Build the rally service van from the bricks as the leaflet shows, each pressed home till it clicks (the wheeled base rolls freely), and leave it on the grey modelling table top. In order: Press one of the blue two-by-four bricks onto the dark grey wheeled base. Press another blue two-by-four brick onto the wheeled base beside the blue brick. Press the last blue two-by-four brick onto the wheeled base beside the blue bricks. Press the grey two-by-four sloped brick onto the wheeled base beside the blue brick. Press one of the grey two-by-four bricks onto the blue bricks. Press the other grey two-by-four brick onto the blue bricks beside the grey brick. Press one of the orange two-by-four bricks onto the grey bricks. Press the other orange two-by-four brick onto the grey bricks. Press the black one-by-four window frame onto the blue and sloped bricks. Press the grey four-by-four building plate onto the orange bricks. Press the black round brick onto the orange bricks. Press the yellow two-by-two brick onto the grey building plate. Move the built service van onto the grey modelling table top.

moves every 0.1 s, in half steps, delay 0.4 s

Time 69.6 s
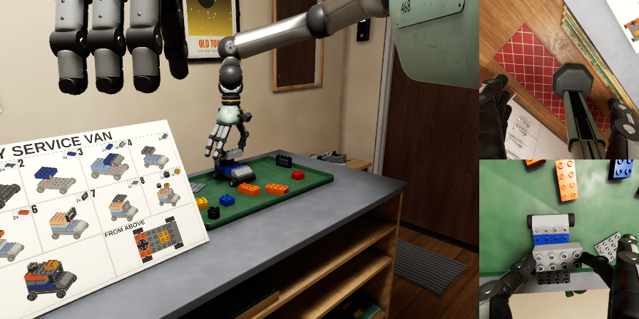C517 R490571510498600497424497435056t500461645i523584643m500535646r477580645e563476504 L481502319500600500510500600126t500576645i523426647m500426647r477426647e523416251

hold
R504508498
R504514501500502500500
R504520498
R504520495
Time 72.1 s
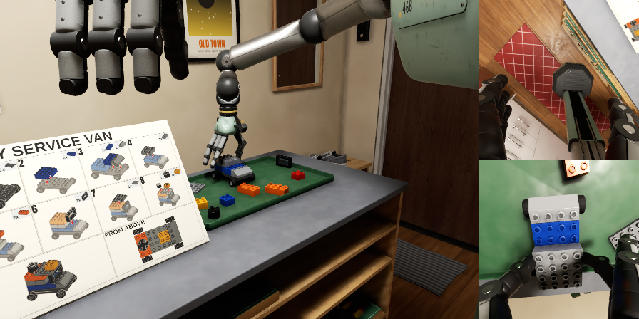C517 R489581514498600498423497437056t500461644i523584643m500535646r477579645e560480502 L481502319500600500510500600126t500576645i523426647m500426647r477426647e523416252

Rr500501500
Ri500502499m500500501
R505494494t500499500m500500499
R504470495t500497500i500504498m500503499r500504498
R506450492t500493500i500508495m500507499r500510494
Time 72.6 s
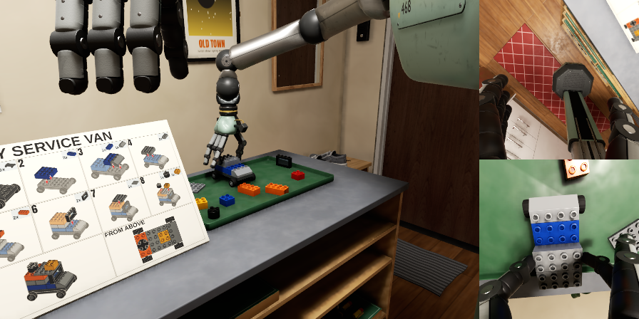C517 R489581514498600498423497437060t500459644i523583644m500537646r477580645e560480502 L481502319500600500510500600126t500576645i523426647m500426647r477426647e523416251

R515462471500498500500i500507496m500508500r500516490
R527492447t500496500i500511492r500516489
R535512428500496500500i500507495r500512491
R540520419499492502500i500508494r500508493
R541522415499490502500i500507494r500505496
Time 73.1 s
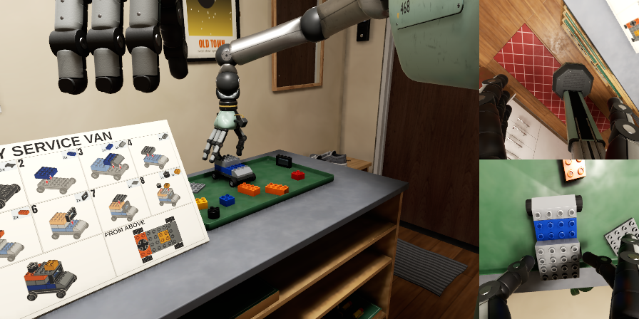C517 R489574513498600498423497437068t500455645i523588641m500541646r477585642e563477504 L481502319500600500510500600126t500576645i523426647m500426647r477426647e523416251

R540524416500488500500r500504497
R537530422498488499500
R532534436498490499500i500504496
R520536462500492500500e481512495
R510532485499494502500
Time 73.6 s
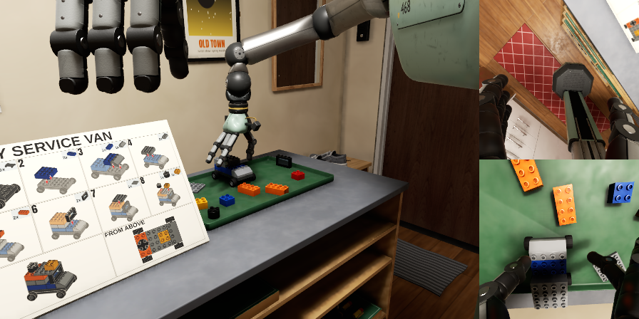C517 R499578493497600498427497431075t500453644i523599633m500546646r477601630e570477505 L482502319500600500510500600126t500576645i523426647m500426647r477426647e523416251

R503518497499496502500i500503498
R503506497500498500500
Ri500504496
Ri500502498
Rt500502500m500498500
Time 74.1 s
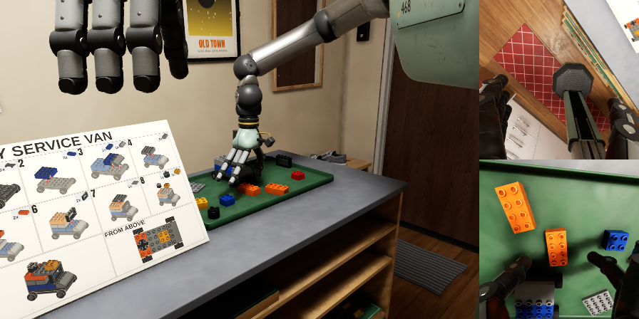C517 R504586482497600497433496426075t500453644i523599632m500546646r477603629e569479505 L481502319500600500510500600126t500576645i523426647m500426647r477426647e523416251

R503502500t500506500m500494500
R503508500t500509500m500491500
R503512497t500511500m500489500
R503512497t500512500m500488500
R503512497t500512500m500488500
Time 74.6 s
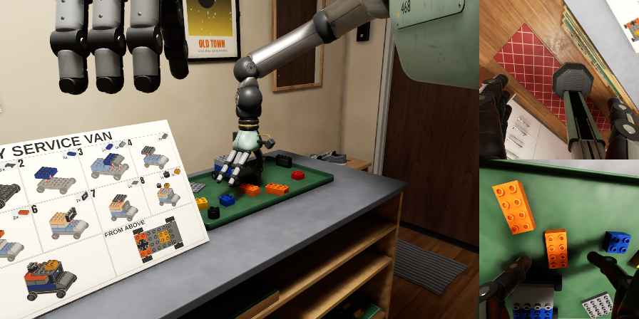C517 R504586482498600497434496425074t500453644i523603629m500545646r477603629e569479505 L481502319500600500510500600126t500576645i523426647m500426647r477426647e523416251

R503514497t500511500m500488500
R503516497t500511500m500489500
R503514497t500511500m500489500
R503512497t500511500m500491500
R504510498t500506498i500498502m500491497r500499501
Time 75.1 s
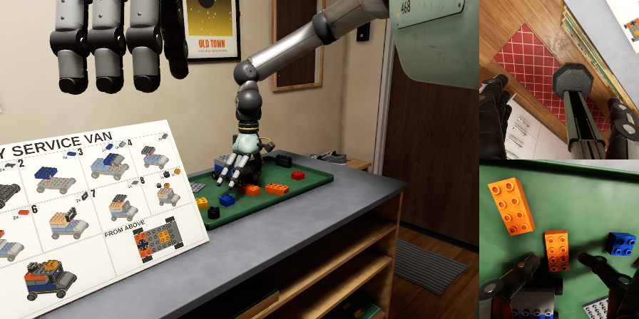C517 R504590482498600497433496425044t500468645i523603629m500529646r477603629e568481504 L481502319500600500510500600126t500576645i523426647m500426647r477426647e523416251

R505508497t500504498i500496504m500493497r500498502
R503510497i500495504r500497503
Rt500503499i500497502m500493498
Ri500499501m500494499r500498502
Ri500498501
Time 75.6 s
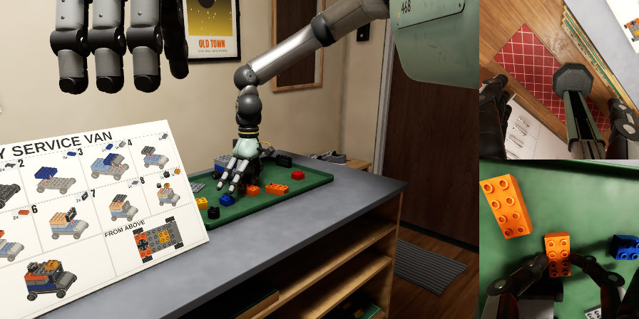C517 R504592482497600497434496425025t500477645i523602630m500520646r477602629e568481504 L482502319499600500510500600126t500576645i523426647m500426647r477426647e523416251

hold
R504504498
R504498498
R505474497
R504446498
R501432498t500504499i500500501m500495498
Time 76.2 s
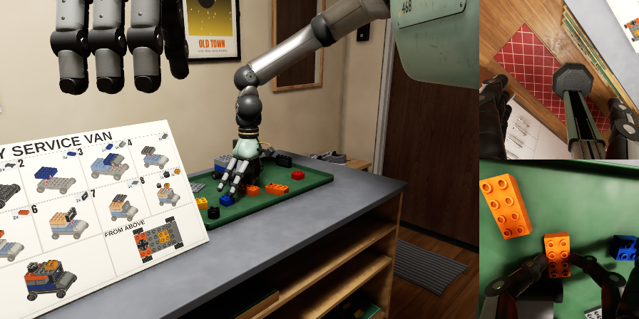C517 R504592482497600497434496425025t500477644i523596634m500520646r477599632e567482504 L482502319500600500510500600126t500576645i523426647m500426647r477426647e523416252

R496432505500502500500t500505499i500499501m500494498r500499501
R490452515t500500501i500506495m500502502r500504497
R493480512t500501502m500503503
R497498503t500501502
Rt500508497i500501500m500487495r500501499
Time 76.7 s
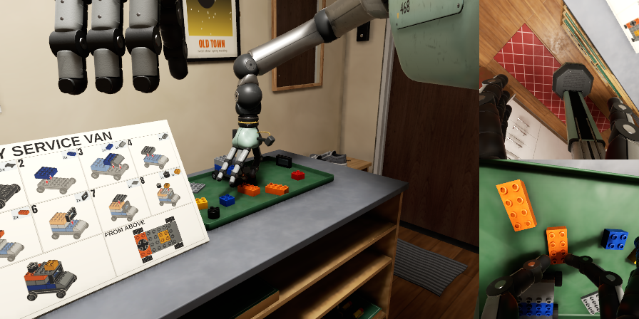C517 R504581483497600497433496426015t500480643i523597634m500513644r477599632e571477505 L481502319500600500510500600126t500576645i523426647m500426647r477426647e523416251

Rt500500501i500501500m500501500r500501499
Rt500500501i500501499m500502501r500503497
R505502494t500495502i500501499m500510503 L505502497
R506512492t500494500m500510501
R507524488t500491500m500511500
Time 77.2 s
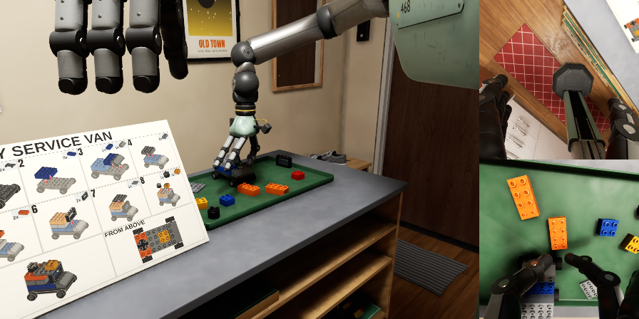C517 R502576485497600497433496426007t500484644i523602630m500509644r477600631e571476505 L481502319500600500510500600126t500576645i523426647m500426647r477426647e523416251

R510536485t500489500i500503497m500511500
R511540486t500488500m500512500
R509534489t500487500m500512500
R506522492t500489500m500510500
R504510495
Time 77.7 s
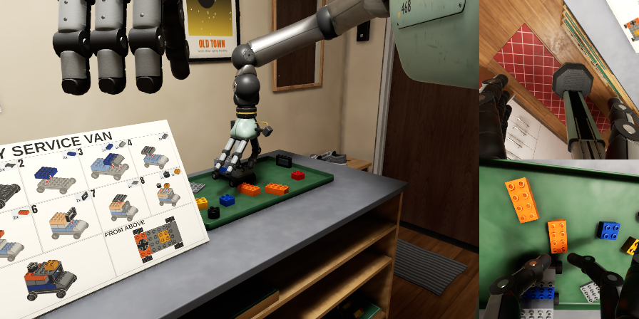C517 R503580483497600497433496426026t500477645i523600631m500522646r477600631e570478505 L482502320500600500510500600126t500576645i523426647m500426647r477426647e523416252

hold
hold
hold
R503508497t500503500i500502498m500498500r500502498
R503518497t500507500m500494500
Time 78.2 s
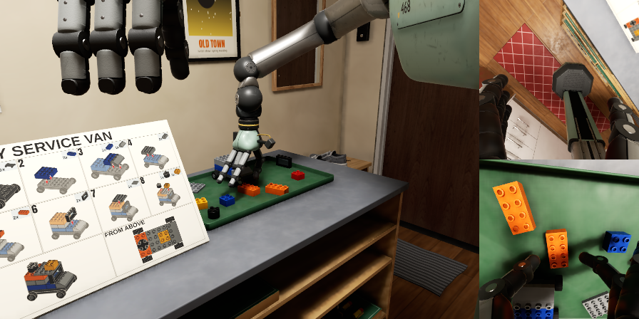C517 R504586482498600497433496426055t500463645i523600631m500536647r477600631e569480505 L482502320500600500510500600126t500576645i523426647m500426647r477426647e523416251

R503524497503498500500t500510500m500491500
R503526500t500512500m500488500
R501522498t500513500i500503497m500488500
R503516497t500513500m500488500
Rt500504499m500496499
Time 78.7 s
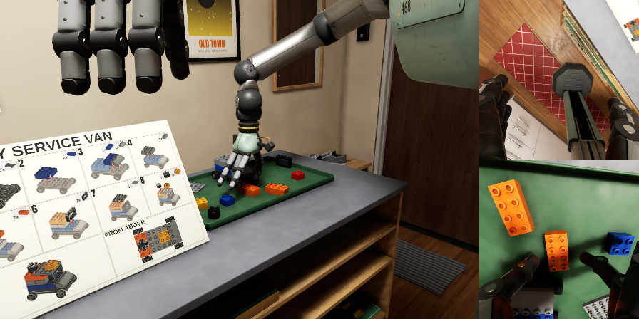C517 R504590482498600498433497426047t500467645i523599632m500532647r477600632e568481504 L482502320500600500510500600126t500576645i523426647m500426647r477426647e523416251

Rt500511496i500501499m500483494r500501499
Rt500520491i500499501m500469485r500498501
Rt500527487i500496503m500461478r500495504
R503498497t500526488i500494504m500462480r500494505
R503490497t500526488i500494505m500461479r500496503
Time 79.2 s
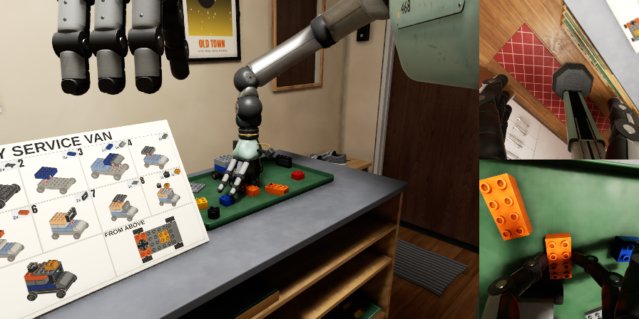C517 R504593482498600498434497425027t500477645i523599633m500522647r477599632e567482504 L482502320500600500510500600126t500576645i523426647m500426647r477426647e523416251

R503466497i500493504r500497502
R504444498i500493504r500497502
R501434498i500494504
R496434505500502500500i500493504r500497502
R480444528498504499500
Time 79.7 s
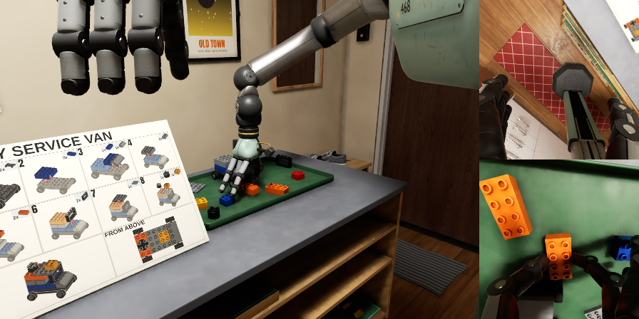C517 R504590482498600498433497425025t500479644i523591638m500521646r477591639e568481504 L481502320500600500510500600126t500576645i523426647m500426647r477426647e523416251

R467458553498506499500
R457470566500508500500
R455478572501510498500i500497501
R455482572501510498500
R456484570501508498500e431506480
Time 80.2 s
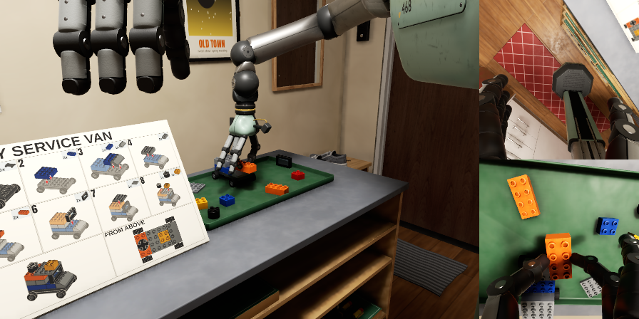C517 R500574489497600497432496427025t500479644i523582644m500521646r477588641e570476505 L482502319500600500510500600126t500576645i523426647m500426647r477426647e523416252

R458488564502508501500i500498501
R464492554502510501500
R481506533
R494516513503504500500
R502514501
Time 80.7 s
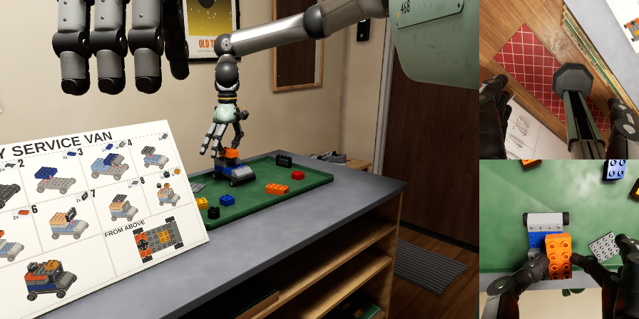C517 R486569509498600497425497433025t500479644i523579645m500521646r477587641e561476503 L482502320500600500510500600126t500576645i523426647m500426647r477426647e523416251

hold
hold
hold
R509506495
R512512494502500501500
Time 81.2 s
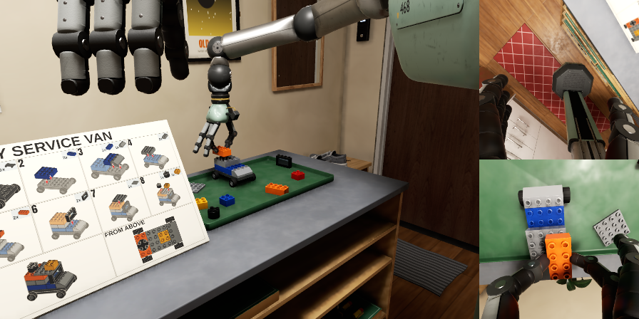C517 R483571514498600498423498436025t500479644i523578645m500521646r477587641e556477501 L482502320500600500510500600126t500576645i523426647m500426647r477426647e523416251

R509514495
R505512497
R504510495
R504508495
R504506495
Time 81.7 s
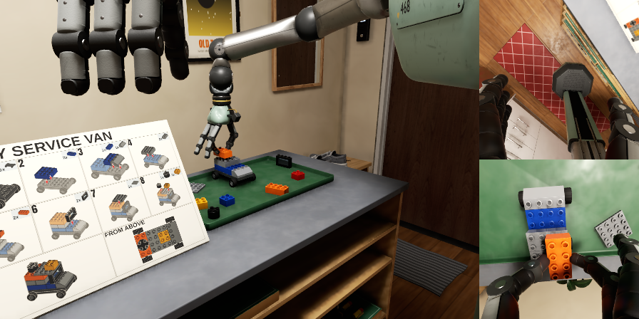C517 R484573514498600499423498436025t500479644i523578645m500521646r477587641e557478502 L482502320500600500510500600126t500576645i523426647m500426647r477426647e523416251

R507506495
R507512495
R504520495
R504526495
R505530494
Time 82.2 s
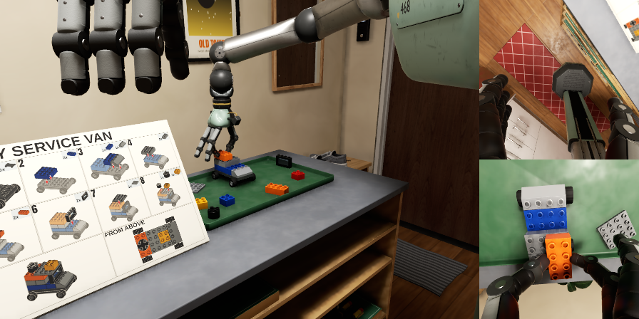C517 R484575514498600499423497436024t500479644i523578645m500521646r477587641e557479501 L482502319500600500510500600126t500576645i523426647m500426647r477426647e523416251

R507530495
R507524495
R507516495
R505510494
R505508494
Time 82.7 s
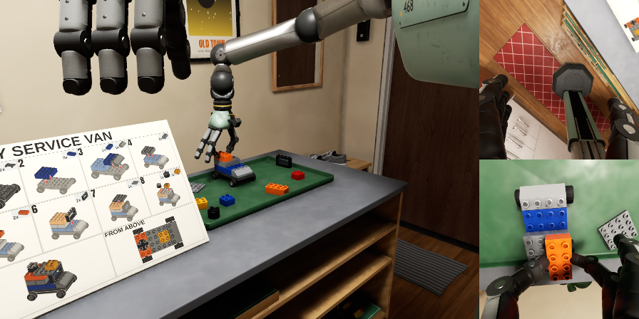C517 R484576514497600499423497436024t500479644i523578645m500521645r477587641e556480501 L482502319499600500510500600126t500576645i523426647m500426647r477426647e523416252

R505508494500500500500
hold
hold
R506506492t500514495m500479492
R505502494t500501500m500499500
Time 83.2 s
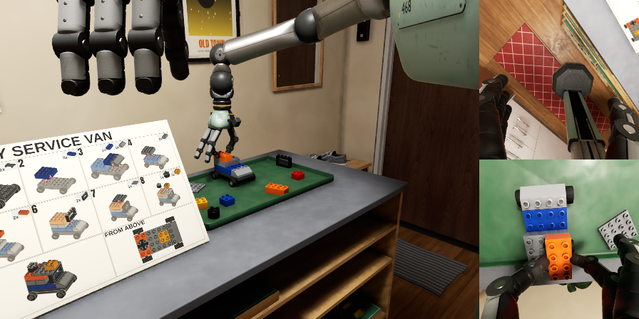C517 R484576515497600499423497436024t500479644i523578645m500521645r477587641e557479501 L482502320500600500510500600126t500576645i523426647m500426647r477426647e523416252

Rt500499500m500500501
Rm500501500
R505502494t500499500
R505496494m500500499
R505478494t500495500i500502499m500504500r500501499
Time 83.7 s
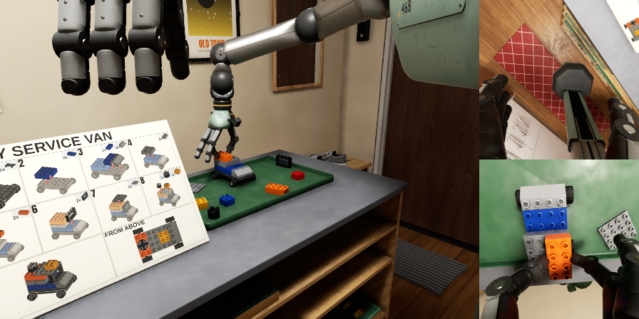C517 R484576514497600499423497436028t500477644i523578645m500523646r477587641e557479501 L482502320500600500510500600126t500576645i523426647m500426647r477426647e523416252

R509458492500496500500t500489500i500513493m500509500r500508494
R530456475500472500500t500486500i500519489m500513500r500511492
R552470455500446500500t500486501i500519488m500513501r500510492
R569500443500426500500t500487501i500513491m500512501r500509493
R576526438500414500500t500490500i500508494m500509500r500506495
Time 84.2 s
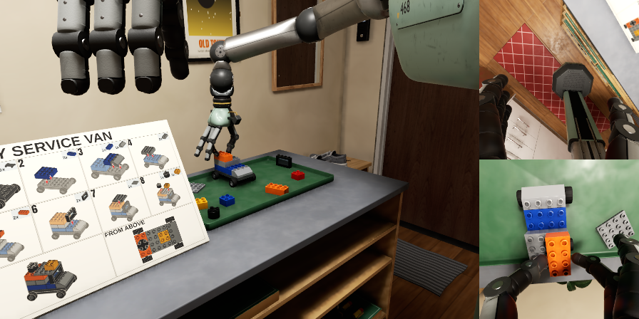C517 R484571514497600499424497435036t500473644i523580644m500527646r477588640e559477502 L481502320500600500510500600126t500576645i523426647m500426647r477426647e523416251

R580538436500404497500t500493500m500506500
R578540435500398497500i500502498
R578540435498396499500i500502498
R578540435500400500500
R576538435500406500500i500503497
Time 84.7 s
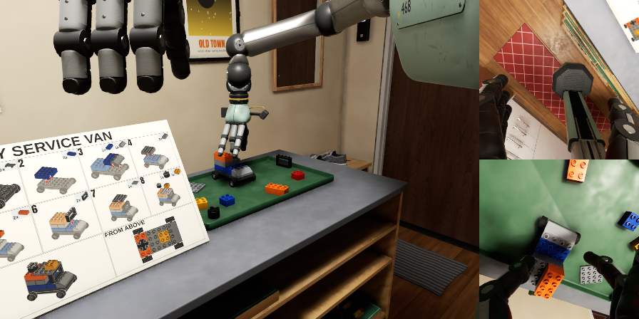C517 R502572500499600498485498401068t500456645i523601631m500543646r477602630e573474506 L482502319500600500510500600126t500576645i523426647m500426647r477426647e523416251

R569536443500416500500
R548532459500432500500r500501499
R530526475500452500500i500504497
R513516487498476499500
Ri500502498
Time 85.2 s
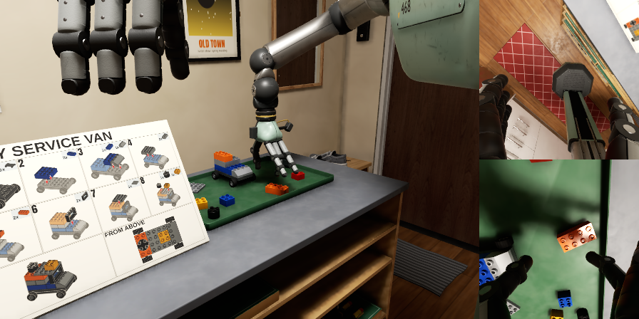C517 R522583483502600498569497428071t500455645i523600631m500544647r477602630e582473507 L482502319500600500510500600126t500576645i523426647m500426647r477426647e523416251

R503500497500500500500
hold
R504502498
R503510500
R500518500
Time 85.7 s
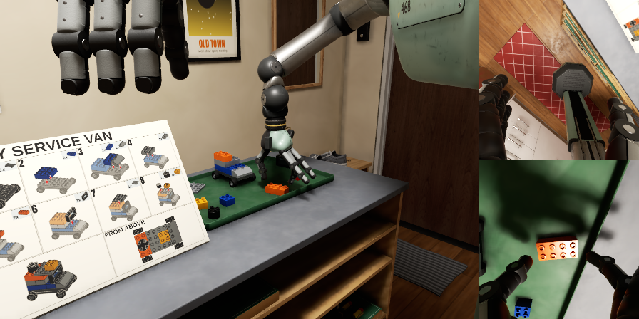C517 R526586480503600498584496445071t500455645i523603629m500544647r477602630e582474507 L481502320500600500510500600126t500576645i523426647m500426647r477426647e523416252

R500524500
R501526498
R503520497
R503514497
Re478504498
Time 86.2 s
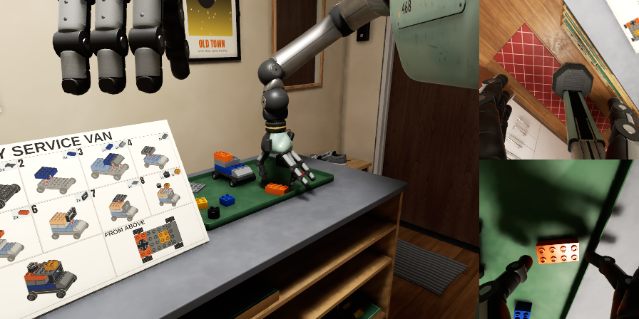C517 R526590481503600498584496445071t500455645i523603629m500544647r477602630e581475506 L482502320500600500510500600126t500576645i523426647m500426647r477426647e523416252

hold
R500500497
hold
hold
hold
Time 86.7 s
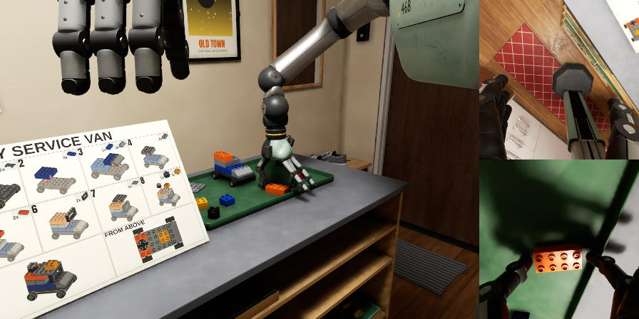C517 R525593481503600498583497445071t500455645i523603629m500544647r477602630e579476506 L482502320500600500510500600126t500576645i523426647m500426647r477426647e523416251

Rt500503500m500497500r500501499
R505500497t500507500m500493500
Rt500510500m500490500
Rt500504500m500497500
R504498495t500508499i500498502m500487498r500500499
R504494495t500518497i500494505m500471493r500498502
R503480497t500528493m500457485r500495504
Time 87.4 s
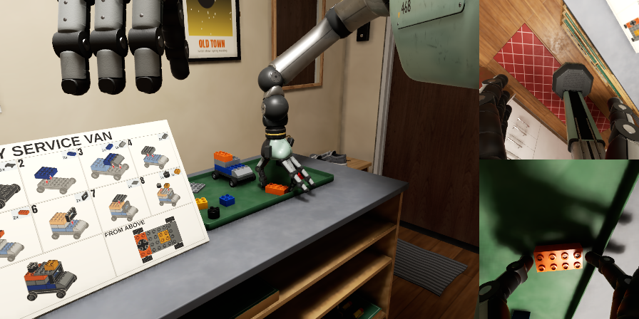C517 R526593481503600498583497445064t500458645i523603629m500540647r477601631e579476506 L482502320500600500510500600126t500576645i523426647m500426647r477426647e523416252

R501464498t500529492i500494505r500494505
R496448505t500531491i500494505m500458484r500493505
R487438513i500494505r500493505
R470442535501504498500i500493505
R450452555501510498500r500495503
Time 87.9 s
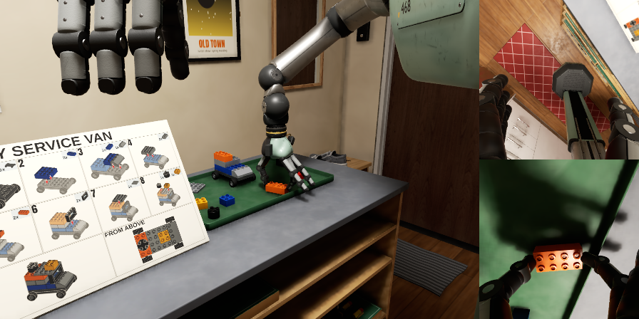C517 R526590481503600498584497445057t500461645i523598633m500536646r477597634e581474507 L482502320500600500510500600126t500576645i523426647m500426647r477426647e523416252

R440462565500512500500
R437466568500514500500i500497502r500496502
R440466567501516498500i500497502r500496502
R442464566503516500500i500497502r500496502
R439464566503516500500r500495502
